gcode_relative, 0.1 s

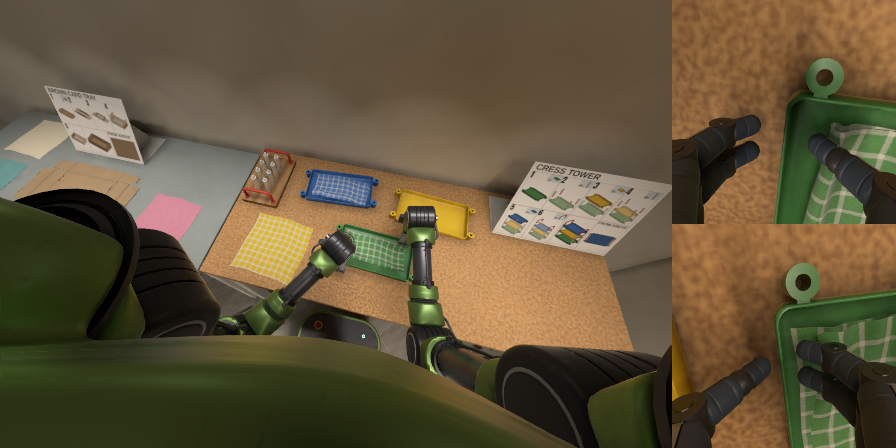R 504 -166 34, -14 -1 -99, -99 8 14, 20, tips 0 -19 145, 12 18 146, -12 18 146. L 357 50 34, -14 -2 -99, 99 -6 -14, 37, tips 0 28 145, 12 -27 147, -12 -27 147. Base. Camera 95 14 846, 45 10 -89, 22 -97 0

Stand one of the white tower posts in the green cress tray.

T1 G91 G1 X0.1 Y0.0 Z5.7 A0.1 B-0.6 C-0.4 S19.8
T2 G91 G1 X0.0 Y0.3 Z5.9 A0.4 B-0.6 C0.2 S37.7
